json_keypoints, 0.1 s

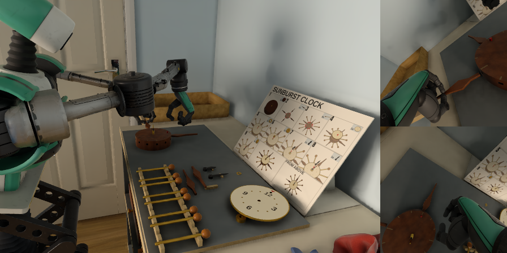R 526 174 110, -49 9 -87, 85 -16 -50, 8, tips 18 31 106, 18 63 108, 6 44 74, -10 40 66, -21 39 59. L 452 408 33, 12 0 -99, -99 -6 -12, 0, tips 17 -37 106, 19 -54 108, 7 -45 63, -10 -43 56, -22 -42 51. Base. Camera 275 -771 457, 30 89 -34, 95 -31 3
{"right": {"points": [584.6, 163.7, 213.9, 513.8, 176.2, 116.9, 537.4, 171.7, 103.0], "thumb": [18.0, 30.9, 106.4], "index": [17.9, 63.3, 108.1], "middle": [6.5, 43.9, 73.8], "ring": [-9.8, 39.8, 65.7], "little": [-21.5, 39.3, 59.3]}, "left": {"points": [438.2, 408.0, 151.8, 442.2, 407.3, 31.4, 462.1, 408.5, 33.7], "thumb": [17.3, -37.5, 106.1], "index": [18.9, -54.4, 107.8], "middle": [6.5, -44.9, 62.6], "ring": [-9.8, -43.1, 56.0], "little": [-21.8, -41.6, 50.5]}, "base": [0.0, 0.0, 0.000]}

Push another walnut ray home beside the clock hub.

{"right": {"points": [584.9, 163.7, 213.5, 514.0, 176.2, 116.5, 537.7, 171.7, 102.6], "index": [17.7, 62.6, 108.0], "middle": [6.4, 44.1, 73.5], "ring": [-9.9, 39.7, 65.8], "little": [-21.3, 39.3, 59.3]}, "left": {"points": [438.5, 404.9, 151.4, 442.4, 404.0, 31.0, 462.2, 405.3, 33.3], "thumb": [19.7, -53.3, 96.5], "index": [22.3, -39.4, 96.9], "ring": [-9.9, -43.4, 55.9], "little": [-21.0, -40.9, 51.1]}, "base": [0.0, -0.1, 0.000]}
